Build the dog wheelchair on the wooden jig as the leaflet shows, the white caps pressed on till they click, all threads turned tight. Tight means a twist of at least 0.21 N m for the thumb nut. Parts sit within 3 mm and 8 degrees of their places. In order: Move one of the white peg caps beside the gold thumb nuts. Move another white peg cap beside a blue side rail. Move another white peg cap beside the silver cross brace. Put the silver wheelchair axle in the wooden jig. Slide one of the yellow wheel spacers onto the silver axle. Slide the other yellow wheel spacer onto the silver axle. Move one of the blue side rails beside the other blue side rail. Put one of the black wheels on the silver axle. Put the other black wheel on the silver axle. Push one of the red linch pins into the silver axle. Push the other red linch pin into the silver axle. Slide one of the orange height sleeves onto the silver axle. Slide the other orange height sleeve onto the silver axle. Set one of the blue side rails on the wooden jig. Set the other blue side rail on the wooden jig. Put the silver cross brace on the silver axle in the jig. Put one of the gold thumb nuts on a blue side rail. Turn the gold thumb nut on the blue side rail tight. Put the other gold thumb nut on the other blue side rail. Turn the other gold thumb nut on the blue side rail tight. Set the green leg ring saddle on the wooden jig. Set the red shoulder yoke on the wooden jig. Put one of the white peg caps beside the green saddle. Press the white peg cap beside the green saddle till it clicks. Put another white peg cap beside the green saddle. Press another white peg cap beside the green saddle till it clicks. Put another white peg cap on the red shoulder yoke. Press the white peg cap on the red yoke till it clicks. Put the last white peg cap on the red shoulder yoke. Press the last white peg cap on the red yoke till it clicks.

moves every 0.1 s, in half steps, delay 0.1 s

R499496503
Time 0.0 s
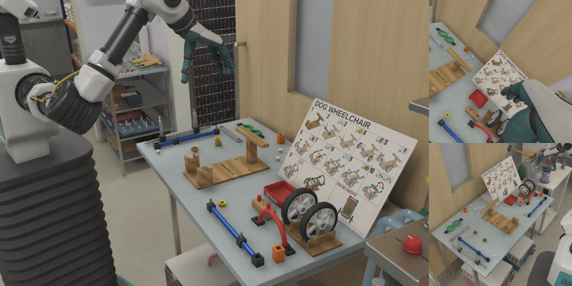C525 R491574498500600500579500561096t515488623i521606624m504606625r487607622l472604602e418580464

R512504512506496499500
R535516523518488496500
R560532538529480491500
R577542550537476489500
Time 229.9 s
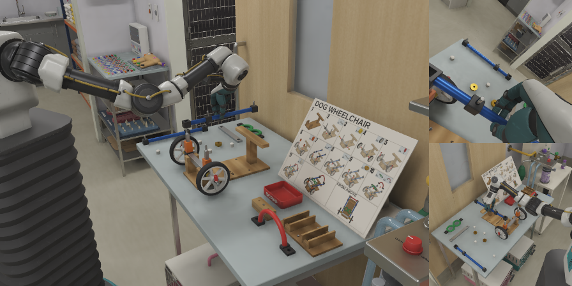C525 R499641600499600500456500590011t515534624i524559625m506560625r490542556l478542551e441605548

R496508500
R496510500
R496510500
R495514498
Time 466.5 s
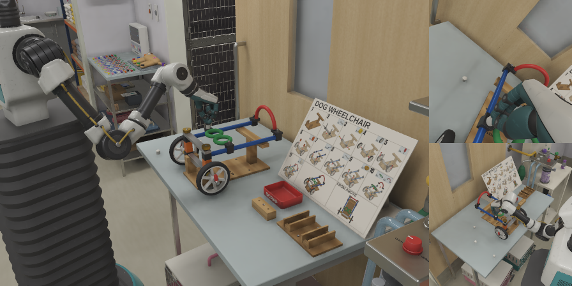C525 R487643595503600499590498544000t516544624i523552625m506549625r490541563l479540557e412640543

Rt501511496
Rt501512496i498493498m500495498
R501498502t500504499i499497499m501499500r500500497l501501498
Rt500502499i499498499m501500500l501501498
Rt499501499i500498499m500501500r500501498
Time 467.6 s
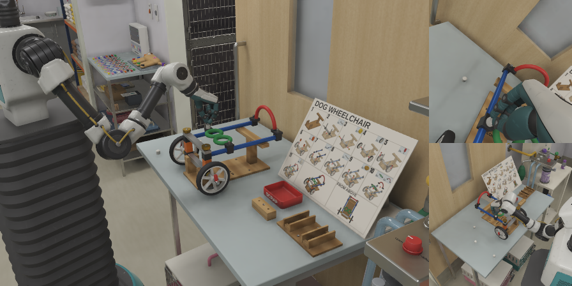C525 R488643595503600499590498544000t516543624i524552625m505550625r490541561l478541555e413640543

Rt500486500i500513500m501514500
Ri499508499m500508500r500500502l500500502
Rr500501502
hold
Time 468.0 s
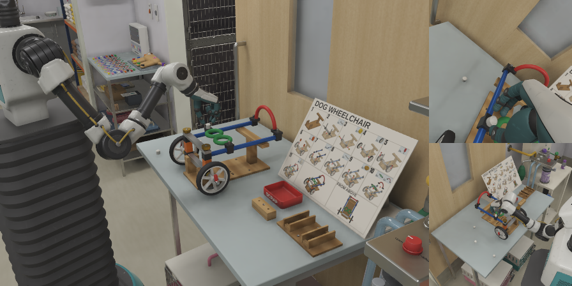C525 R488643595503600499590498544024t515528624i524566625m507566625r490539564l478541557e413640543

R498498501l501499502
R498506501
R498516501l500499500
R496518502l500499500
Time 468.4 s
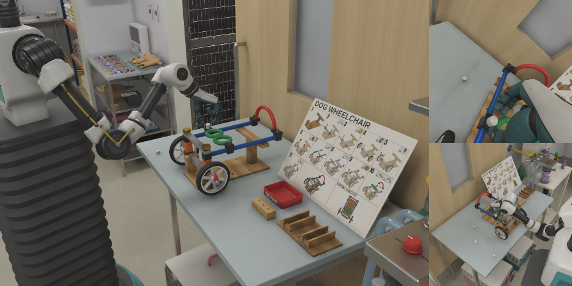C525 R488644595503600499590498544026t515526624i524567625m506567625r490540566l479540560e412640543

R496514502
hold
R498502501
R498498501
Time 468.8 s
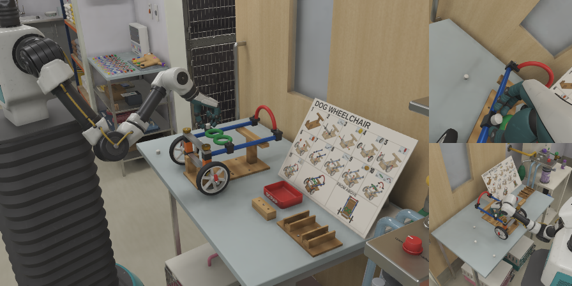C525 R487647595503600499590498544026t515526624i524567625m506567625r490540566l479539560e411641543

Rt500504500i500496500m500495500
hold
Rm500495500
Rt500503501i500496501m500495500
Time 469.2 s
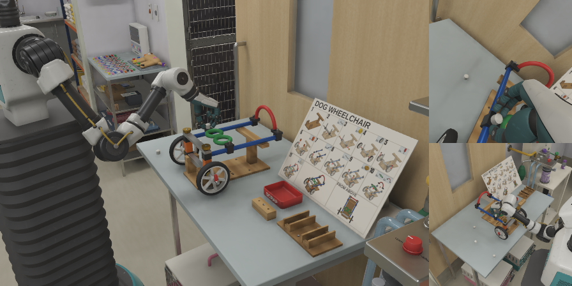C525 R487648595503600499590498544019t515530624i524564625m506563625r490540566l479539560e410641543

Rt500503501m500495500
Rt500504500i500495500m500495500
Rt500506500i500493500m500499500
Rt499506499i500493499
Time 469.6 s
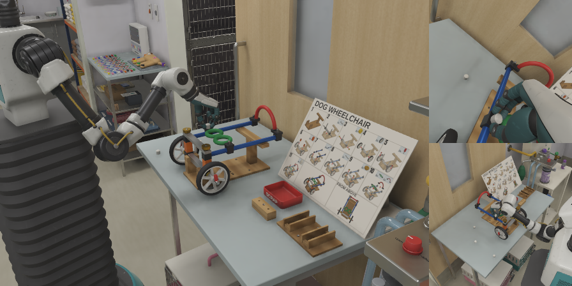C525 R488648595503600499590498544012t516533625i524560626m506559626r490540566l479539560e410641543

Rt500501499i500497499m500498499
Rt500506498i499497498m500495498r500500499
Rt501511496i498495498m500492497r500500497l501500497
Rm500493497
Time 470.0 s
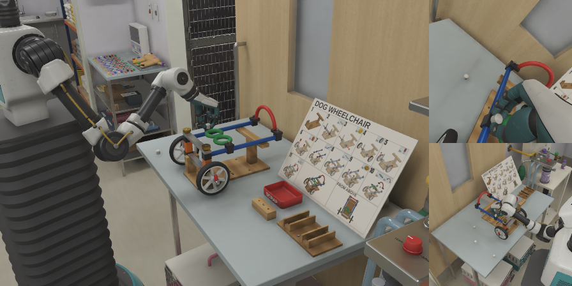C525 R488648595503600499590498544009t515534625i524558625m506558626r490540566l479539559e410641543

Rt501511497r500500497
Rt501511497i499495498r500500497l501500497
Rr500500497
Rr500500497
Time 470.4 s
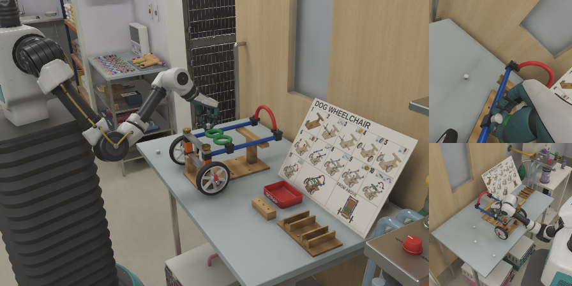C525 R488648595503600499590498544008t516534624i524557625m507557625r490540562l479539556e410641543

Rr500500497l500500498
Rt501512496l500500498
Ri499494498r500501497l500501498
R496494502
Rl500501499
Rt501513496m499493497r499501499l500501499
hold
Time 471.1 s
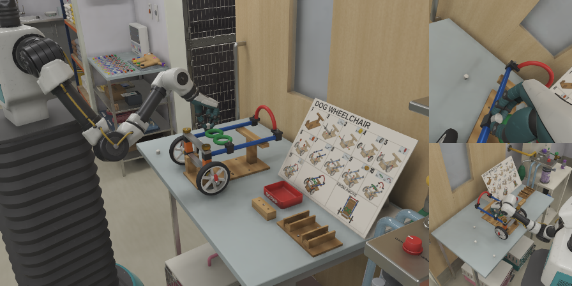C525 R487648595503600499590498544008t516535624i524557625m506558625r490541557l479540552e410641543

Ri498494498r499501499l500501499
R496494502
Rt501514496i498493498r500502499
R496492502l500501500
Rt502514495
R496492502
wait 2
R496494502
R496496502t501511497i499495498m500494498
Rt500504499i500498499m500498499
Rt500499500i500501500m500501500
Rt500497500i500503500m500503500
Rt500495500i500505500m500505500
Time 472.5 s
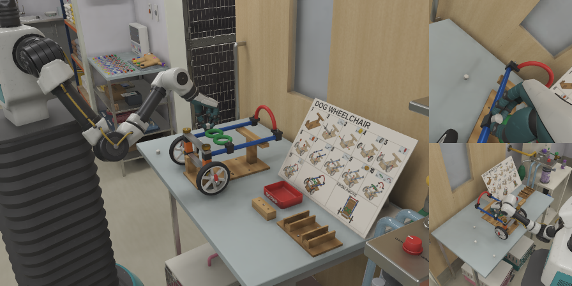C525 R487648595503600499590498544011t515533625i524559626m506559626r490543556l478542551e410641543

Rt500491500i500510500m500510500r500498504l501498503
R497498499t500494500i500508500m500509499r500499503l500499503
Rt500497500i500505500m500505500r500498507l501498505
Ri500501500m501500500r500500504l500499503
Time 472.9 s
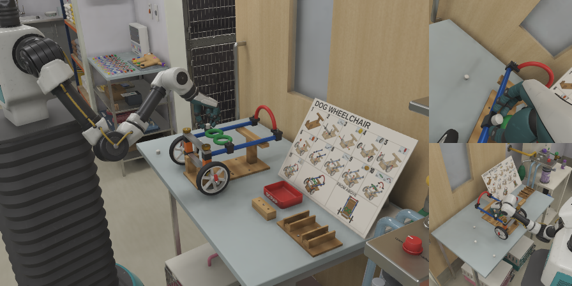C525 R487647595503600500590498544026t515526625i524567626m506567626r490542559l478541553e410641543

Rm500499500r500500504
R498494501i500499500r500500502l500500502
R496478502r500500502
R496458502r500500502
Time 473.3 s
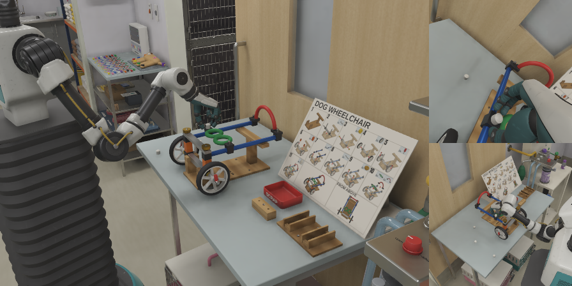C525 R487647595503600499590498544027t515526625i524568626m506568625r490541563l478540556e410641543

R496448502r500500502l500500502
R496450502r500499501
R496466502r500499501
hold
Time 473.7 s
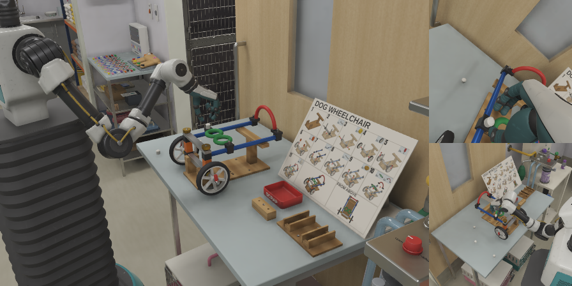C525 R487638595503600500590497544026t515526625i524567626m506568625r490541566l478540559e415639544

Rl501499501
hold
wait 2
R509502520t500496500i500505500m500504500
R522506541500502500500
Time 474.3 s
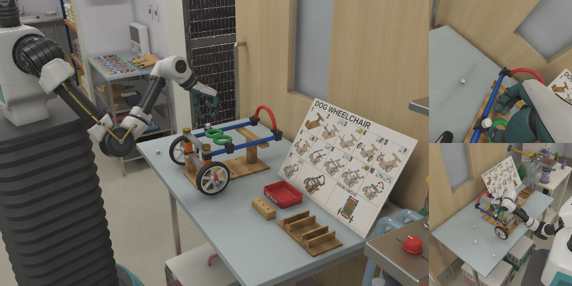C525 R487638595503600499590498544026t515526625i524567626m506568625r490540566l479539560e415639544

R537502569501504502500
R547494584
R553492592501504502500
R552498591
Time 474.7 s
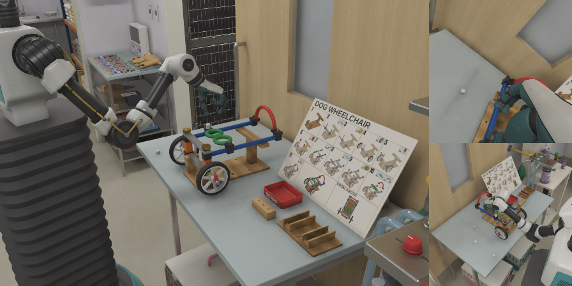C525 R494638607502600500591499542035t515522625i524572626m506572625r490540566l479539560e417637562

R549518585500504500500
R543542577500504500500
R534566563
R528582549
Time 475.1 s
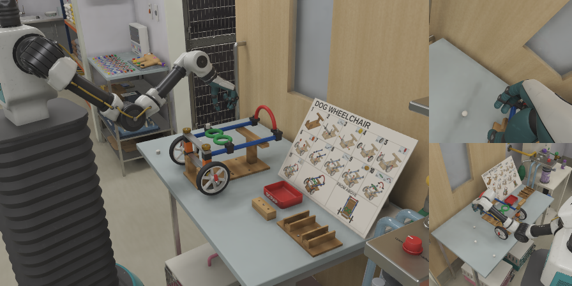C525 R504642624500600500592500540035t515522625i524572626m506572625r490540566l479539560e419629580

R518596533502502499500
R514598524
R507588514
R503570507499502498500
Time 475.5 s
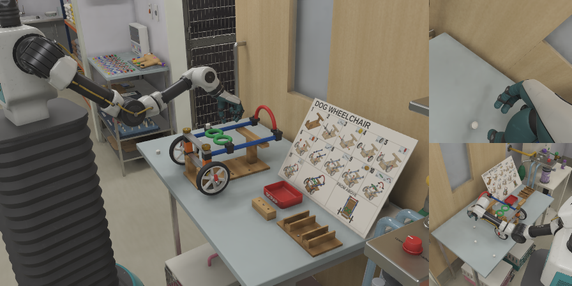C525 R509661632499600500592501540035t515522625i524572626m506572625r490540566l479539560e418627584

R498548501
R497530499
R497512499
hold
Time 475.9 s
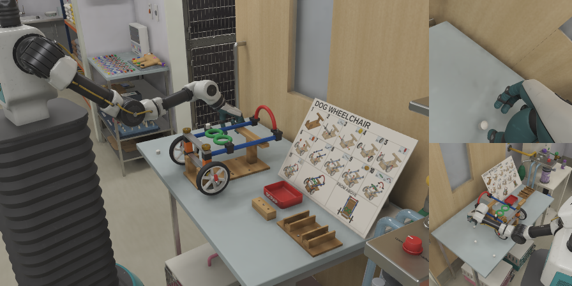C525 R510672633500600499592501539035t515522625i524572626m506572625r490540566l479539560e418627585

R498496501
hold
hold
R496516500
R495536498502500499500
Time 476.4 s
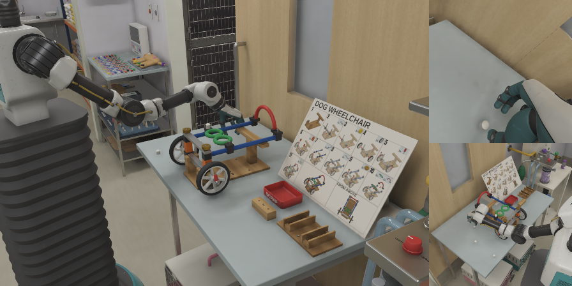C525 R510673633500600500592500539035t515522625i524572626m506572625r490540566l479539560e418627585

R495548498
R496542497
R497534499
R497524499
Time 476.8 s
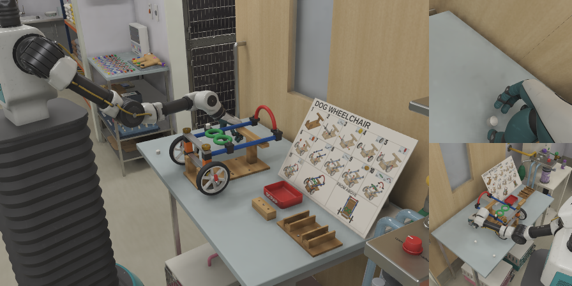C525 R510683633500600500592500539035t515522625i524572626m506572625r490540566l479539560e417628584

R496510502
hold
hold
R497496499t500507500i500494500m500495500
hold
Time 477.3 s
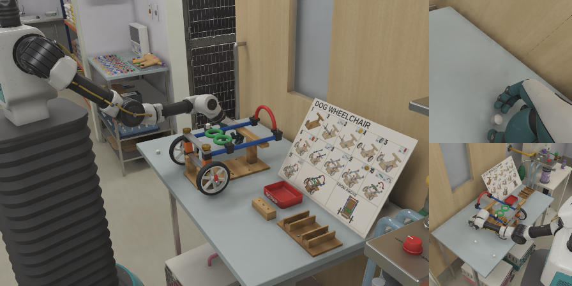C525 R509685633500600500592500539035t515522625i524572626m506572625r490540566l479539560e417628585

Ri500494500m500495500
Rt500505500i500494500m500495500
Rt500504500i500494500m500495500
Rt500504500i500494500m500495500
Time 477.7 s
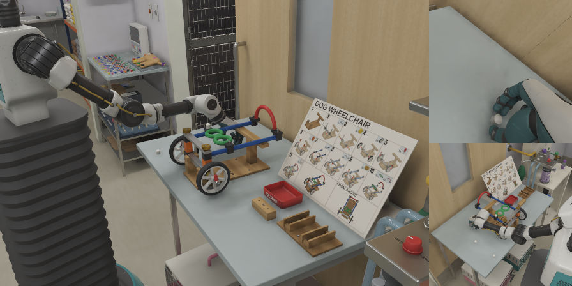C525 R509685633500600500592500539020t515530625i524564626m506565625r490540566l479539560e417628585

Rt500505500i500494500m500495500
Rt500505500i500494500m500495500
Rt500501500m500495500
Rt500503499i499497499m500499499
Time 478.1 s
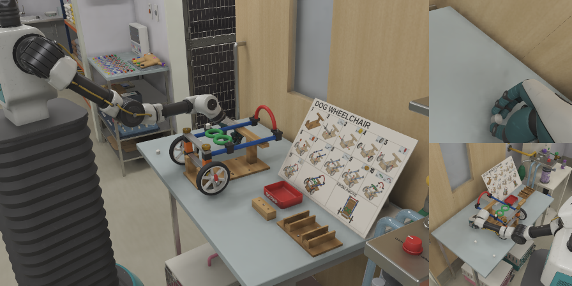C525 R510685633500600500592500539011t515533625i524559626m506560626r490540566l479539560e417628585

Rt501510497i499495498m500497498r500500499l500501498
Rt502516495i498494497m500496497r500500497l501500497
Rt502517494i498493497m500494497
R498490501i498492497m500493497r500500497l501500497
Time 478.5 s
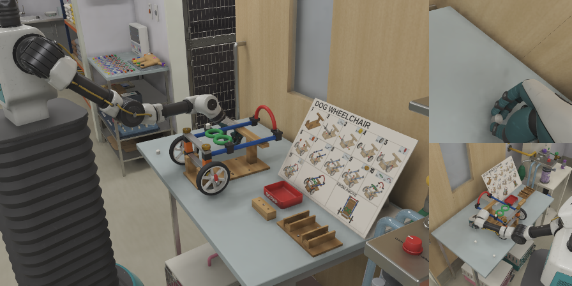C525 R510685633500600500592500539009t515534625i524557626m506559625r490540565l479539558e417628585

R498482501t501514495r500500497
R497472499l500500497
R496468500r500500497l500500498
R496476500
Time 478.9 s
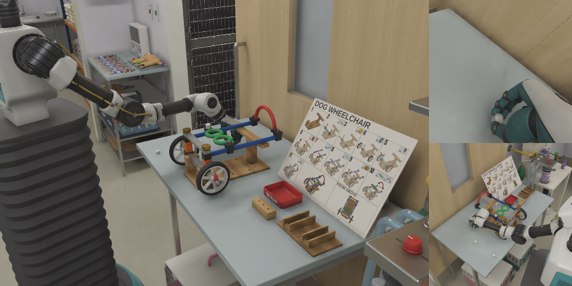C525 R510682633500600500592500539008t515535624i524557626m506559625r490540561l479539555e417628584

Rr500501497l500501498
hold
hold
Rr499501498l500501499
R497492499
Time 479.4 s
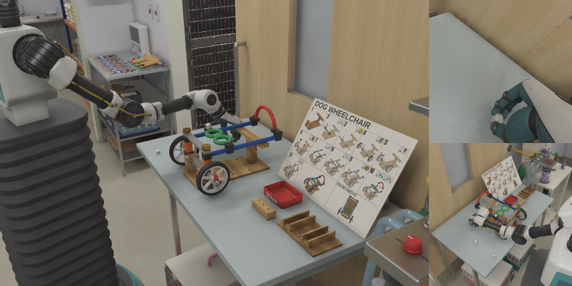C525 R509680633500600500592500539008t515535624i524557626m506559625r490541558l479540552e417628584

R497472499
R498448496r500501499l500501499
R498420490500502500500
R495402480500504500500
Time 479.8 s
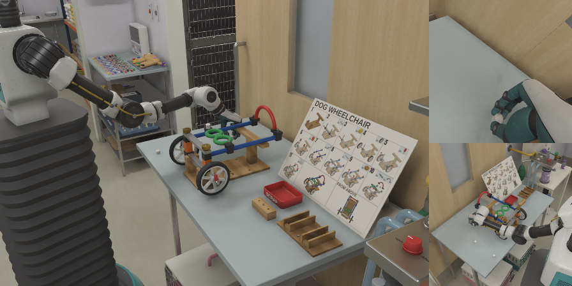C525 R510676633500600501592500539008t515535624i524557626m506559625r490542557l478541552e417628584

R494394469500506500500
R495394461500506500500
R494402450500508500500
R495410438500510500500
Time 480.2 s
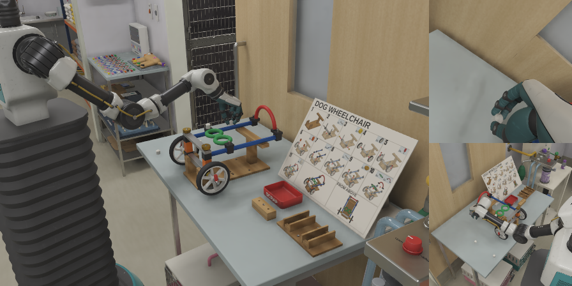C525 R509654626501600501594499535008t515535624i524557626m506559625r490542556l478542551e419629580

R494422426500514500500
R493432415500516500500
R491452407501518502500
R490466399501518502500
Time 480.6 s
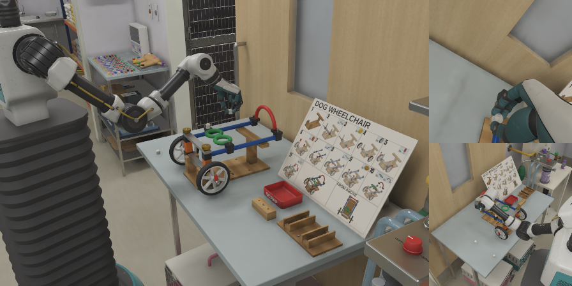C525 R508641613501600501596499527008t515535624i524557626m506559625r490542556l478542551e422630572

R490482394500518500500
R490492394500518500500
R490502394500520500500
R490508394500520500500
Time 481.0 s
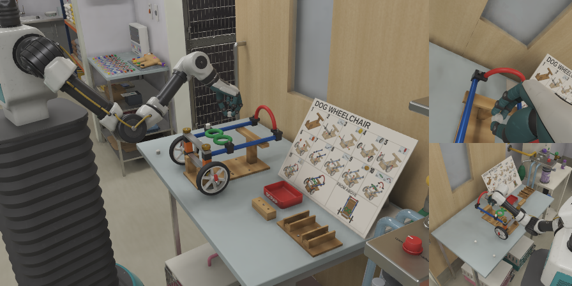C525 R507637592501600502599499514008t515535624i524557626m506559625r490542556l478542551e424632553

R492514393500520500500
R492514395500518500500
R492512409502516499500
R491508429502514499500
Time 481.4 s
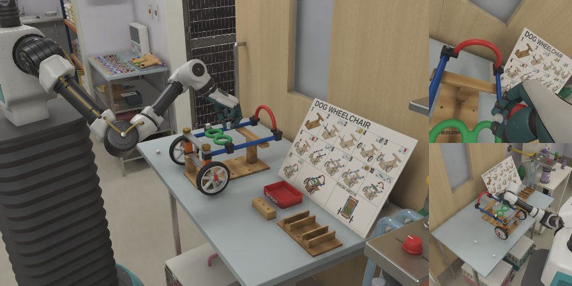C525 R506640570501600502600499500008t515535624i524557626m506559625r490542556l478542551e423628525

R492506455
R495508476501504502500
R498504492
R500500500500502500500
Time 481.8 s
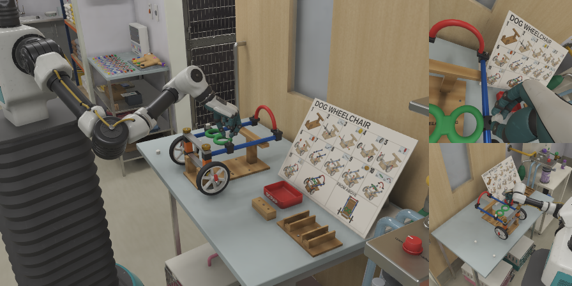C525 R505642559502600503600498494008t515535624i524557626m506559625r490542556l478542551e422617507

hold
R498498501
R498498501
R498498501
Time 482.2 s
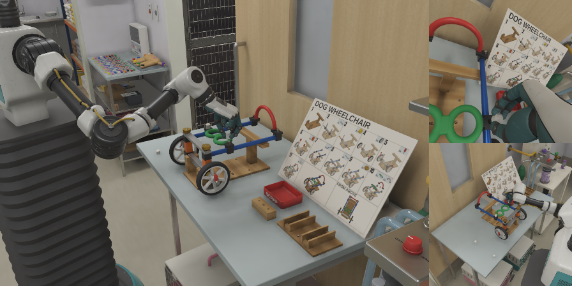C525 R505642559502600503600499493008t515535624i524557626m506559625r490542556l478542551e421617506

R500498500
R500504500497500499500t500514495r500501500
R500512500
R499516503
R499514503t500512497i499493498m500494498
